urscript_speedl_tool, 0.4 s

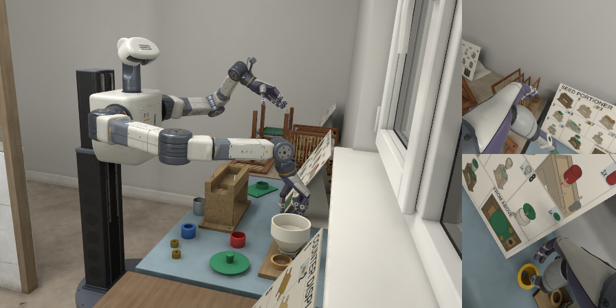R 215 513 1125, -25 97 -5, 95 25 16, 29, tips 15 25 124, 24 69 125, 7 69 125, -10 40 67, -21 39 60. L 200 232 1633, 35 71 -62, -87 0 -49, 96, tips 15 12 123, 21 -106 124, 4 -106 125, -13 -107 122, -28 -104 102. Base. Camera 585, 1 28 96, 100 -5 0

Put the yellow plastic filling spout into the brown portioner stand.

speedl(in_tool([-0.001, -0.022, -0.002, -0.23, 0.00, -0.08]), a=5) # right
rq_move(57) # right
set_thumb([0.000, -0.058, 0.002]) # right
set_index([0.000, 0.057, 0.003]) # right
set_middle([0.000, 0.057, 0.000]) # right
set_ring([0.000, 0.000, 0.000]) # right
set_little([0.000, 0.000, 0.000]) # right
speedl(in_tool([0.000, 0.000, 0.000, 0.00, 0.00, 0.00]), a=5) # left
rq_move(0) # left
set_thumb([0.000, 0.000, 0.000]) # left
set_index([0.000, 0.000, 0.000]) # left
set_middle([0.000, 0.000, 0.000]) # left
set_ring([0.000, 0.000, 0.000]) # left
set_little([0.000, 0.000, 0.000]) # left
set_base([0.000, 0.000, 0.000])
